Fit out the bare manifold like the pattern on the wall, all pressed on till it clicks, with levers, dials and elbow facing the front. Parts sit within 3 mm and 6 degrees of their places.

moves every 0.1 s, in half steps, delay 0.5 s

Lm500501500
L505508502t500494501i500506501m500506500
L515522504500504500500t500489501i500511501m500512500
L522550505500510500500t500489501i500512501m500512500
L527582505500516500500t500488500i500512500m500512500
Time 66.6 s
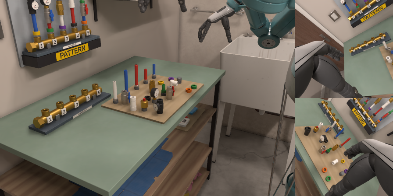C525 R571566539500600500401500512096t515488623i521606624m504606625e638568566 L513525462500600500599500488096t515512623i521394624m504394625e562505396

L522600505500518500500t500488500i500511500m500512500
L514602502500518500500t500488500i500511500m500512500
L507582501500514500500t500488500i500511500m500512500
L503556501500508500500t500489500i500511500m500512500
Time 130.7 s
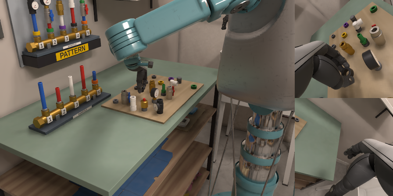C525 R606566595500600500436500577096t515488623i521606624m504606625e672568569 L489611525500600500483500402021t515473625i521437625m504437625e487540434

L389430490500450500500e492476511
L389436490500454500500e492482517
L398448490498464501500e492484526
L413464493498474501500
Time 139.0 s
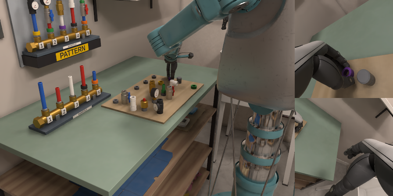C525 R606566595500600500436500577096t515488623i521606624m504606625e673568568 L530625583500600500509500400024t515475625i521436626m504437626e515556492

L489468492500498500500
L463450473500494500500e451478470
L434440454500490500500e431472448
L412442435500488500500e425472429
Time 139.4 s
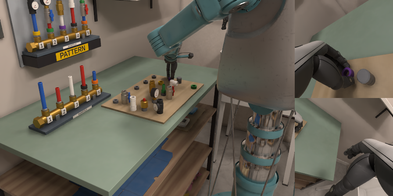C525 R606566595500600500436500577096t515488623i521606624m504606625e673568568 L530625583500600500509500400021t515473624i522438626m504437626e515556491

L401446425500484500500t502488497i499509497m500503499e430472418
L396452421497482499500t502487497i499510497e438470414
L395454421497480499500e447466416
L395456421500480500500e456466417
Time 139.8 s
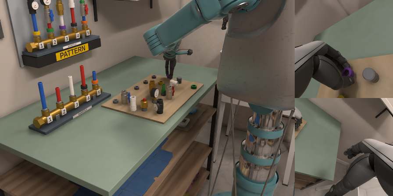C525 R606566595500600500436500577096t515488623i521606624m504606625e673568568 L525617579500600500512500401021t514474625i522438626m504437625e505552485

L395454421500478500500e464464418
L395456421500478500500t502490498i499508498m500502499e470462421
L395456423500476500500
L395454423498476501500i499508497
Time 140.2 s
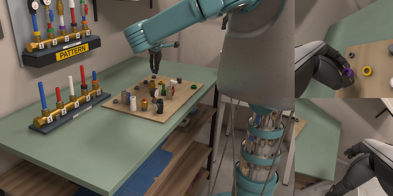C525 R606566595500600500436500577096t515488623i521606624m504606625e673568569 L504606563500600500524500403021t515473625i522438626m504437625e492546467

L395454421497476499500
L395456421499478498500
L395456421500478500500
L395454421500480500500
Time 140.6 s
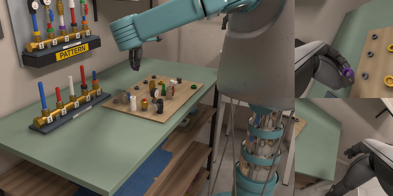C525 R606566595500600500436500577096t515488623i521606624m504606625e673568569 L481597547500600501539501408021t515473625i522438626m504437625e485538450

L395456421498480501500e500466458
L393464422498480501500e502470466
L395478423500482500500t502488497i499509497e501478478
L412510435500486500500t502487497i499510497m500503499e503496488
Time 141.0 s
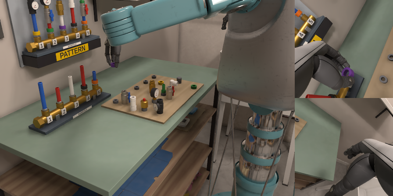C525 R606566595500600500436500577096t515488623i521606624m504606625e673568569 L459587530501600500555500416021t515474625i521438626m504437625e484531436

L435540451499490503500t502486497
L466550474499494503500
L487540491i500511497
L497522499500498500500t502487497m501503499
